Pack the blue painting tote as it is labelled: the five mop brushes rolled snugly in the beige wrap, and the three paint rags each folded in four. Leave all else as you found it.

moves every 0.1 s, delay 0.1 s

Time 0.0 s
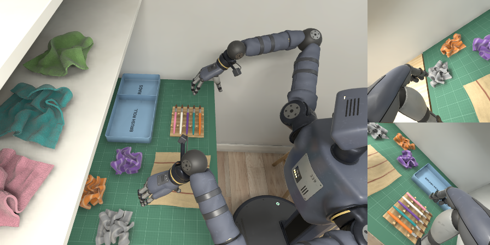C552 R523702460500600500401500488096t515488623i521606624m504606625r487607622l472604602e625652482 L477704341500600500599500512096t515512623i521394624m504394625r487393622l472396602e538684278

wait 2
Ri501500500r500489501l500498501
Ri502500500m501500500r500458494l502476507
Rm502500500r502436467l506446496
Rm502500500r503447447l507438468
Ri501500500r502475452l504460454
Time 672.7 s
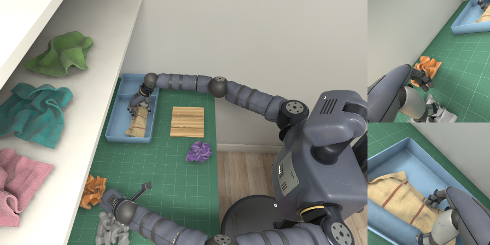C552 R442754473517599500401517499063t515508624i524586625m506586625r490540566l479539559e536699463 L434740347497599516579512440030t515476625i524431625m506431625r490459566l478461560e518669285

R500503500500500499500
hold
R500500500
hold
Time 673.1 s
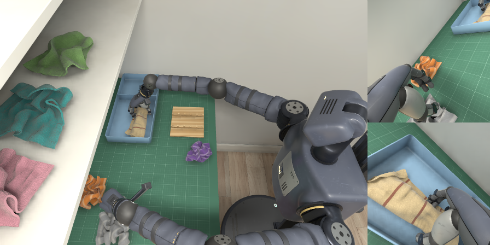C552 R442756473518598500402518499063t515508624i524586625m506585625r490540566l479539559e535700461 L434740347497599516579512440030t515476625i524431625m506431625r490459566l478461560e518669285

Rt500501500i500499500
R501500500t500504500i500498500m500498500
R502500500t500501500i500499500m500499500
Rt500503500i500498500m500498500
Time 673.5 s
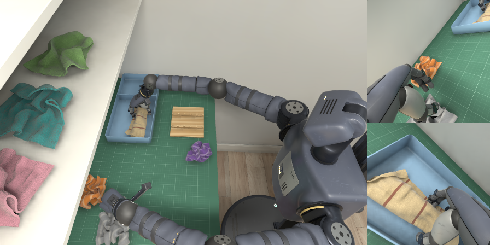C552 R442756473518598500402518499060t515509624i524585625m506585625r490540566l479539559e536700462 L434740347497599516579512440030t515476625i524431625m506431625r490459566l478461560e518670285

R502500500500499500500t500501500
R502500500t500504500m500498500
R502499500t500501500m500499500
R502498499500500499500t500502500i500498500m500498500
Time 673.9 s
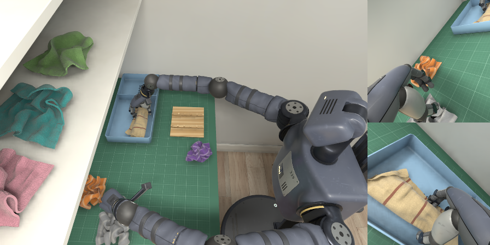C552 R443756473518598500402518498057t515512624i524584625m506583625r490540566l479539559e536700463 L434740347497599516579512440030t515476625i524431625m506431625r490459566l478461560e518670285

R502497500
R501497500t500503500
R502497500t500500499
Rt500502500i500498500m500498500
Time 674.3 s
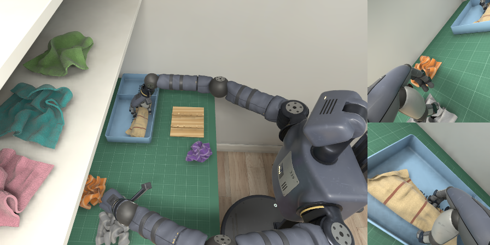C552 R444755473519598500402519498054t515513624i524583625m506582625r490540566l479539559e537700463 L434740347497599516579512440030t515476625i524431625m506431625r490459566l478461560e518670285

R502498500500499499500t500500501i500499500m500499500
R501497499t500503500i500499500m500499500
R501497499t500501500i500499500m500499500
R502498500t500502500
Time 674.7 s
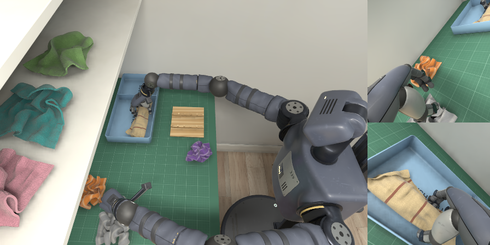C552 R444754472520598501402520497051t515515625i524582625m506581625r490540566l479539559e537699464 L434740347497599516579512440030t515476625i524431625m506431625r490459566l478461560e518670285

R502498501
R501497500500500499500t500502500i500499500m500499500
R501497499t500506499i500497500m500497499r500500499l500500499
R501498499t500501500i500496500m500497500r500500501l501500500
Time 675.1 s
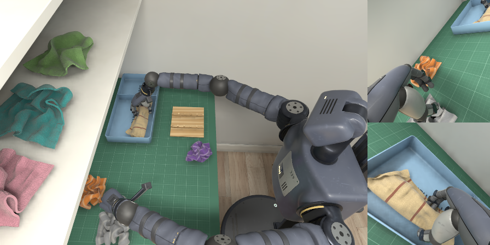C552 R445753473520598501402520497049t515516625i524581625m506580625r490540566l479539559e537699464 L434740347497599516579512440030t515476625i524431625m506431625r490459566l478461560e518670285

R502498500t500504500i500498500m500498500r500501500l500501500
R502498500t500498500i500499500r500500501l500500501
R502498500500499499500i500498500m500499500
R501498500
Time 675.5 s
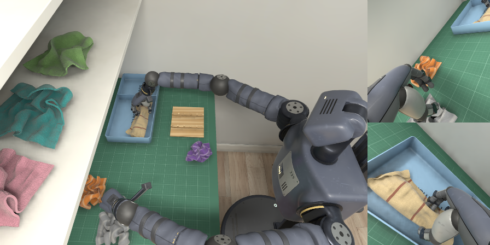C552 R446752473521598501402521497043t515519624i524578625m506577625r490541566l479539560e538698465 L434740347497599516579512440030t515476625i524431625m506431625r490459566l478461560e518670285

hold
hold
R500500500500501502500t500498500i500502500m500502500
R499500500500501503500t500496500i500505500m500504500
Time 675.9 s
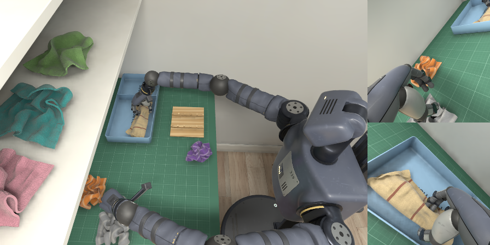C552 R446752473521598501402521497044t515517624i524576625m506576625r490540566l479539560e538698465 L434740347497599516579512440030t515476625i524431625m506431625r490459566l478461560e518670285

R499501500500501504500t500496500m500504500
R499501500500501504500t500496500m500503500
R499500501500500504500t500496500i500503500m500504500
R499500501500500504500t500496500i500503500
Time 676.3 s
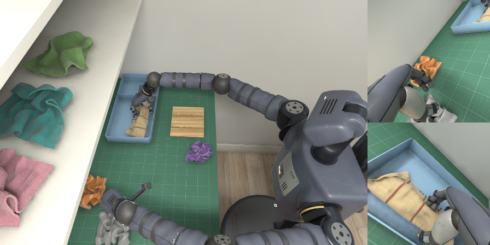C552 R445752472515599501401515498053t515513624i524581625m506581625r490540566l479539560e540699468 L434740347497599516579512440030t515476625i524431625m506431625r490459566l478461560e518670285

R499500500499501504500t500496500i500504500m500504500
R499501500499501504500
R500503500500500504500
R501505500500500503500
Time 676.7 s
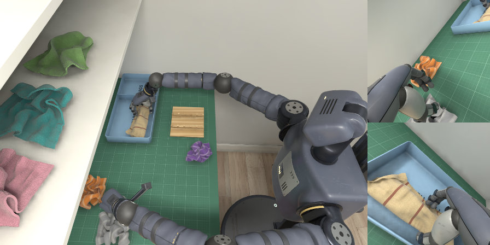C552 R444753473509600500400509499061t515509624i524585625m506585625r490540566l479539560e543700470 L434740347497599516579512440030t515476625i524431625m506431625r490459566l478461560e518670285

R501506500500500503500
R501506500500500504500t500501500i500499500m500499500
R502506500500500504500
R502506500500500504500t500502500
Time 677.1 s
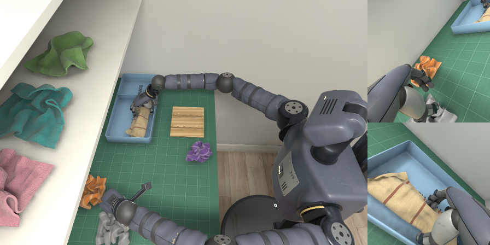C552 R445755473504600500400504499060t515509624i524585625m506585625r490540566l479539560e546702473 L434740347497599516579512440030t515476625i524431625m506431625r490459566l478461560e518670285

R501506500500500503500t500501500
R501506500500500503500t500501500e504501504
R499503500i500499500m500499500e503498502
R498501500i499500500m501500500
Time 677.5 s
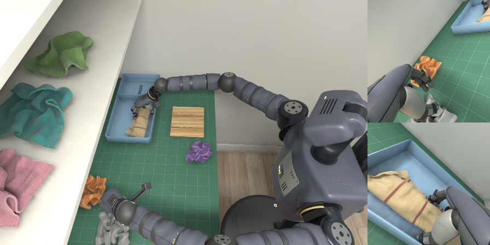C552 R445758473499600500400499499059t515510624i524584625m506584625r490540566l479539560e548703475 L434740347497599516579512440030t515476625i524431625m506431625r490459566l478461560e518669285

R498500500t500505500i500498500m500498500r500500499l500500499
R498500500500499500500t500502500i500497500m500497500r500500499
R497500500t500504500i500498500m500498500
R497500500t500501500i500498500m500498500r500500501l501500500
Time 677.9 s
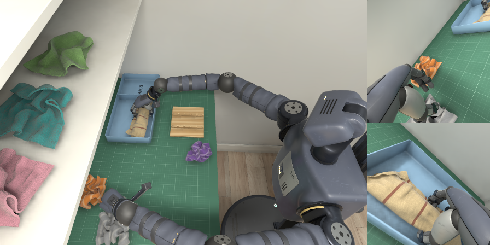C552 R444758473499600500400499498054t515513624i524582625m506582625r490540565l478539559e548703474 L434740347497599516579512440030t515476625i524431625m506431625r490459566l478461560e518670285

R497500500t500504500r499500500
R497500499500500501500t500506500i500497500m500497500r500500498l501501498
R497500500r500500497l500500497
R497500500t500505500i500497500m500497500r500500497
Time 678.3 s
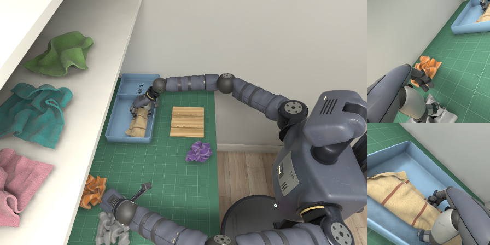C552 R442758473498600500400498498048t515517624i524580625m506580625r490540565l479539558e546703473 L434740347497599516579512440030t515476625i524431625m506431625r490459566l478461560e518669285

R496500500i500497500r500500497l500500498
R494500500t500503500r500501498l500501498
R493500500t500502500l500501499
R492500500500500501500r500501500
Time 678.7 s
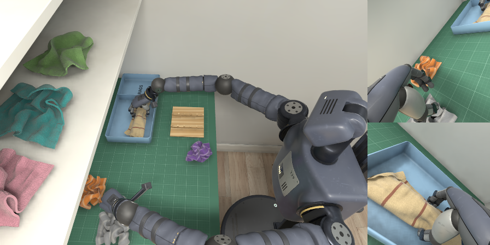C552 R440758473498600500400498498047t515517625i524579626m506579625r490541561l479540555e545703471 L434740347497599516579512440030t515476625i524431625m506431625r490459566l478461560e518669285

R492500500i500499500r500500501l501500501
R493500501t500502500r500500502l501500502
R493500501
R493500500r500500502l500499502
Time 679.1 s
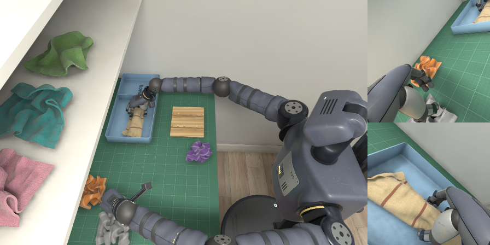C552 R437758473498600500400498498047t515516625i524579626m506578625r490541563l479540557e541704468 L434740347497599516579512440030t515476625i524431625m506431625r490459566l478461560e518669285

R493500500500500501500
R492500500
R492500501t501502500
R492500500
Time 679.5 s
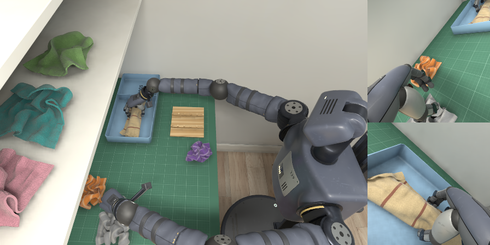C552 R434758473497600500400497498047t514516625i524579626m506578625r490541564l479539558e538704464 L434740347497599516579512440030t515476625i524431625m506431625r490459566l478461560e518669285

R493500500
R493499500500500501500t500501500r500500501
R493499500500500503500l500500501
R494499500500500505500t500499500i500501500m500501500r500500501
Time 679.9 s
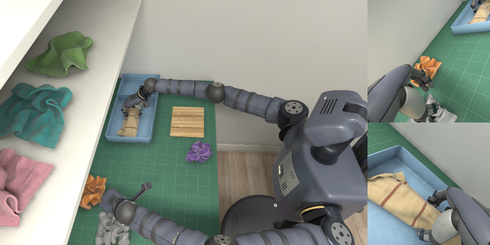C552 R431758473496600499400496498047t515516625i524578626m506578625r490541565l479539558e534704458 L434740347497599516579512440030t515476625i524431625m506431625r490459566l478461560e518669285

R495499501500500506500t500498500m500502500r500500501l500500501
R495498501500500506500t500497500i500502500
R495498500500500506500
R495498500500500506500t500498500m500501500
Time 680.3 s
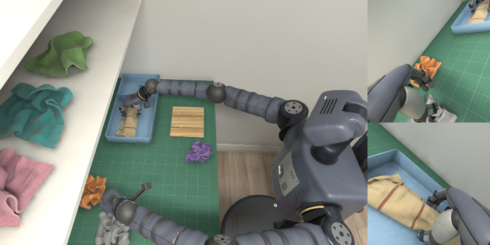C552 R428757473487599500401487498051t515514625i524580626m506580625r490541566l478539559e535705459 L434740347497599516579512440030t515476625i524431625m506431625r490459566l478461560e518669285

R495498501500500506500t500499499
R495498501500500506500t500499499
R494499500500500506500
R494499500500500506500i500501500m500501500
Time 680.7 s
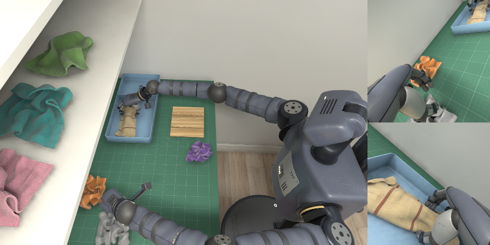C552 R425756474479598500402479498053t515512624i524580626m506580625r490541566l478539559e536706461 L434740347497599516579512440030t515476625i524431625m506431625r490459566l478461560e518670285

R495499500500500505500t501500500
R496498500500500505500
R497499500t501501501
hold
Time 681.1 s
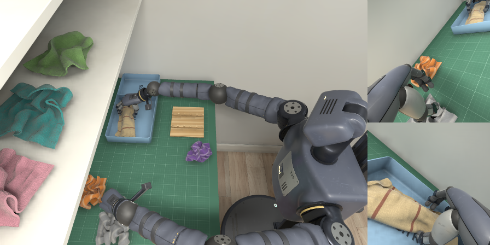C552 R423756474471596500404471498055t515511624i524581626m507581625r490541566l478539559e537708462 L434740347497599516579512440030t515476625i524431625m506431625r490459566l478461560e518670285

hold
Rt500501500
Rt500501500
hold
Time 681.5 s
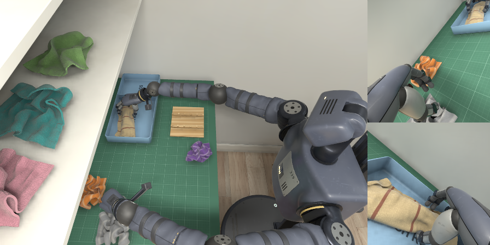C552 R423756474471596500404471498054t515512625i524581626m507581625r490541566l478539559e537708461 L434740347497599516579512440030t515476625i524431625m506431625r490459566l478461560e518670285

hold
R499500499t499501500
hold
hold
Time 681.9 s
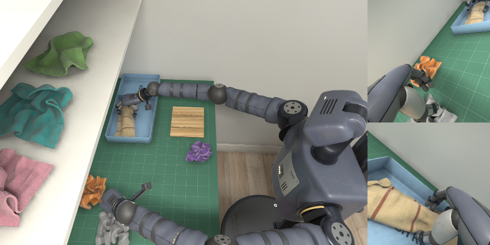C552 R423756474471596500404471498054t515512625i524581626m507581625r490541566l478539559e537708461 L434740347497599516579512440030t515476625i524431625m506431625r490459566l478461560e518670285

hold
R501499499500500503500t500499499i500501500m500501500
R503498498500501505500t500498499i500503500m500503500
R505498499500501505500t501497500
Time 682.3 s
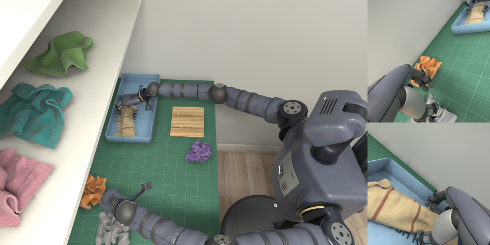C552 R423756473469595500405469498054t514512624i524581626m507582625r490541566l478539559e538709462 L434740347497599516579512440030t515476625i524431625m506431625r490459566l478461560e518670285

R504497498499500505500t501496500i500503500m500503500
R504498497499500505500i500502500
R504498497500500505500t500497500i500503500m500503500e509499511
R503498498500500505500
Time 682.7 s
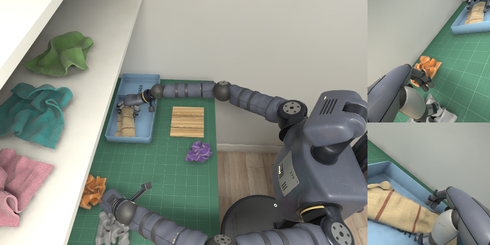C552 R424755472462592500408462499061t515508624i524585626m507585625r490541566l478539559e543710468 L434740347497599516579512440030t515476625i524431625m506431625r490459566l478461560e518670285

R503497497500500505500
R504499495500500504500
R504499492500500504500
R504499491499500504500
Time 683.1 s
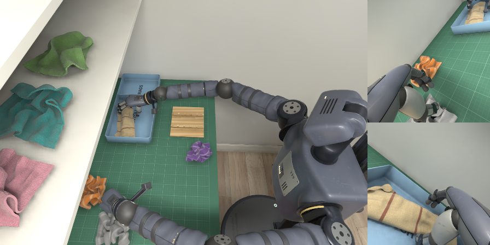C552 R425754471455590500410455499065t515507624i524587626m507587625r490541566l478539559e546710471 L434740347497599516579512440030t515476625i524431625m506431625r490459566l478461560e518669285

R503499490499500504500
R503499490500500503500
R503499490500500504500
R504500491500500504500
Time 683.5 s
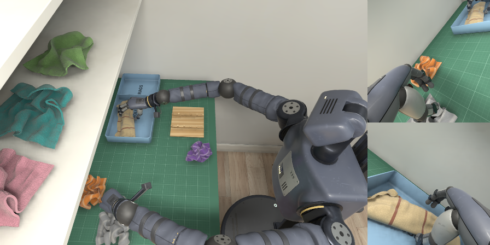C552 R426753466451587499413451499065t515507624i524587626m507587625r490541566l478539559e549711474 L434740347497599516579512440030t515476625i524431625m506431625r490459566l478461560e518669285

R503499491500499504500
R499499495
R496499498500500502500
R495499499
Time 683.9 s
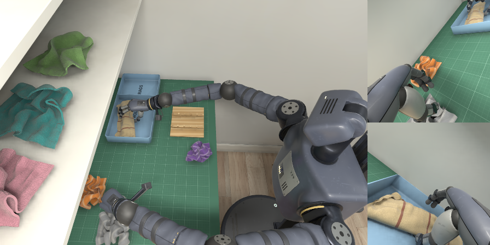C552 R426753464446584499416446498065t515507624i524587626m507587625r490541566l478539559e551715474 L434740347497599516579512440030t515476625i524431625m506431625r490459566l478461560e518669285

R495500501500500501500
R494499501500500501500
R495500500500500501500
R495500500500500501500
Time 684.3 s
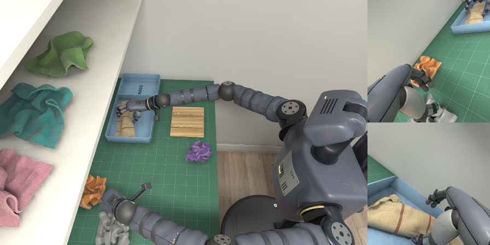C552 R424753464445584499417445498065t515507624i524587626m507587625r490541566l478539559e549715472 L434740347497599516579512440030t515476625i524431625m506431625r490459566l478461560e518669285

R494500500500500501500
R494499501500500502500
R495499501
R495500500500500501500
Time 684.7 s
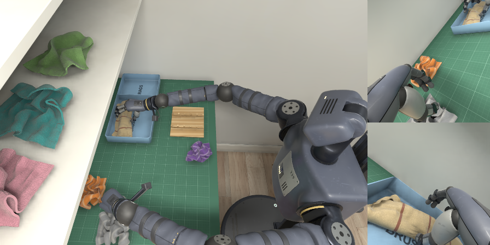C552 R422753464443582499418443498065t515507624i524587626m507587625r490541566l478539559e547714471 L434740347497599516579512440030t515476625i524431625m506431625r490459566l478461560e518669285

R495500500500500501500
R494500500500500501500
R494500500500500501500
R495500500500500501500
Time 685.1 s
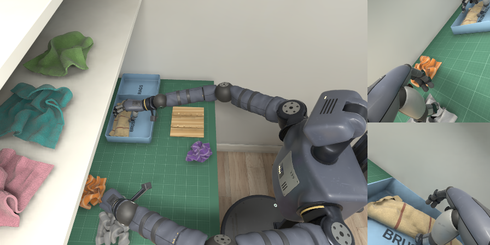C552 R419752464442582499418442498065t515507624i524587626m507587625r490541566l478539559e545713469 L434740347497599516579512440030t515476625i524431625m506431625r490459566l478461560e518669285

R495500500500500502500
R494499501t500500501
R495499501500500501500
R497499501
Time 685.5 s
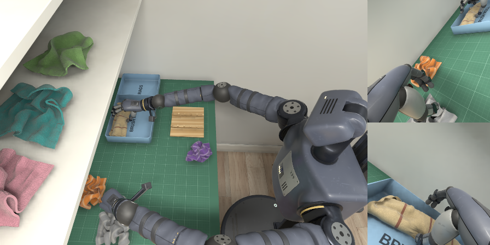C552 R417752464441580499420441498065t515506625i524587626m507587625r490541566l478539559e542711467 L434740347497599516579512440030t515476625i524431625m506431625r490459566l478461560e518669285

Rt500501500
hold
hold
R501500499t500499500m500499500
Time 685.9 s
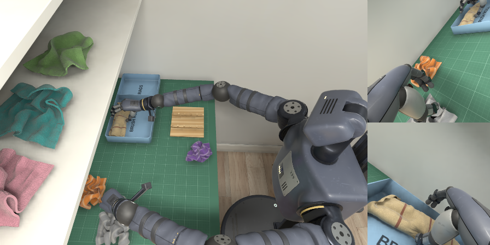C552 R416752464440580499420440498065t515507625i524587626m507587625r490541566l478539559e541709466 L434740347497599516579512440030t515476625i524431625m506431625r490459566l478461560e518669285

R504498498500500499500t500500499
R507494501500501498500t500504500i500498500m500497500r500500498l501500499
R509492503500501497500t500499500i499500500m500499500r500500501l501500500
R510490503500501496500t500504500i500497500m500496500r500500499l500500499e510503509
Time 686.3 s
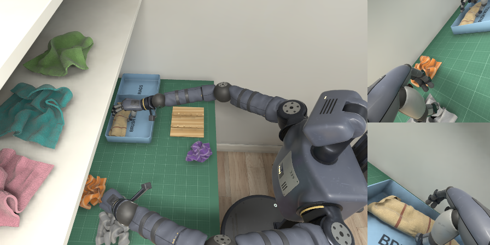C552 R418751464442581499419442499062t515508625i524586626m507585625r490541565l479539559e544712468 L434740347497599516579512440030t515476625i524431625m506431625r490459566l478461560e518669285

R511485501500501494500t500501500i500498500m500499500r500500501l500500501e509497510
R512480500500500492500t500504500i500499500m500498500l500501500
R513477499500500491500t500501500i500499500l500500501
R514478500500500491500t500503500i500499500m500498500
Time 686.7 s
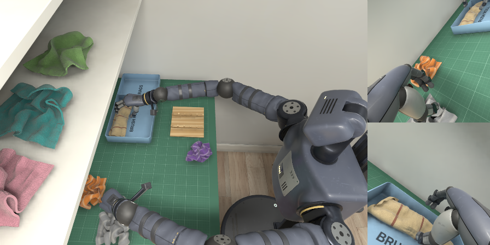C552 R423744465450587500413450500059t515510625i524584626m507583625r490541566l479539559e547710472 L434740347497599516579512440030t515476625i524431625m506431625r490459566l478461560e518669285

R514478500500500491500t500501500i500498500m500499500
R513480500500500491500t500503500m500498500
R508487499500500494500t499500500m499500500
Rm499500500
